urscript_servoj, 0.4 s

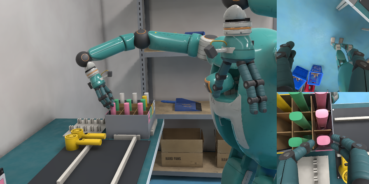R joints 101 65 -104 58 134 -96 -53, 487 -354 153, -41 27 -87, 50 86 3, 38, tips 0 -28 146, 12 27 147, -12 26 147. L joints 90 99 -52 115 -66 104 -47, 359 358 316, 0 0 -100, 0 -100 0, 126, tips 0 75 145, 12 -74 147, -12 -74 147. Torso joints 469. Base. Camera 785 900 497, -32 -92 -23, -94 34 -5
servoj([1.7584, 1.1359, -1.8222, 1.0177, 2.3373, -1.6769, -0.9275]) # right
rq_move(179) # right
set_thumb([0.000, -0.028, 0.146]) # right
set_index([0.012, 0.027, 0.147]) # right
set_middle([-0.012, 0.026, 0.147]) # right
servoj([1.5744, 1.7298, -0.9138, 2.0094, -1.1502, 1.8073, -0.8211]) # left
rq_move(0) # left
set_thumb([0.000, 0.075, 0.145]) # left
set_index([0.012, -0.074, 0.147]) # left
set_middle([-0.012, -0.074, 0.147]) # left
set_torso([0.469])
set_base([0.000, 0.000, 0.0000])

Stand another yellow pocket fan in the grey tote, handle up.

servoj([1.8609, 1.1994, -1.7999, 1.1720, 2.2567, -1.6177, -0.8026]) # right
rq_move(177) # right
set_thumb([0.000, -0.028, 0.145]) # right
set_index([0.012, 0.028, 0.147]) # right
set_middle([-0.012, 0.027, 0.147]) # right
